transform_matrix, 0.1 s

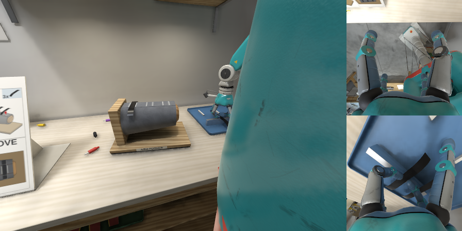R 187 -657 895, -1 1 -100, -69 -72 0, 14, tips 0 -12 111, 87 0 116, 0 15 110, -87 0 116. L 351 -49 1260, 0 0 -100, 0 -100 0, 126, tips 0 73 123, 73 0 123, 0 -73 123, -73 0 123. Base. Head -59 27. Camera 122 -79 1178, 45 -77 -45, -86 -51 0
right matrix: 0.722 -0.692 -0.009 0.187 -0.692 -0.722 0.014 -0.657 -0.016 -0.004 -1.000 0.895; gripper: 0.014; thumb: 0.000 -0.012 0.111; index: 0.087 0.000 0.116; middle: 0.000 0.015 0.110; ring: -0.087 0.000 0.116
left matrix: 1.000 0.000 -0.001 0.351 0.000 -1.000 -0.002 -0.049 -0.001 0.002 -1.000 1.260; gripper: 0.126; thumb: 0.000 0.073 0.123; index: 0.073 0.000 0.123; middle: 0.000 -0.073 0.123; ring: -0.073 0.000 0.123
base: 0.000 0.000 0.000
head: -1.038 0.471

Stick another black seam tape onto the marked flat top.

right matrix: 0.719 -0.692 -0.060 0.186 -0.689 -0.721 0.065 -0.657 -0.089 -0.005 -0.996 0.895; gripper: 0.000; thumb: 0.000 -0.003 0.104; index: 0.082 0.000 0.119; middle: 0.000 -0.001 0.100; ring: -0.081 0.000 0.120
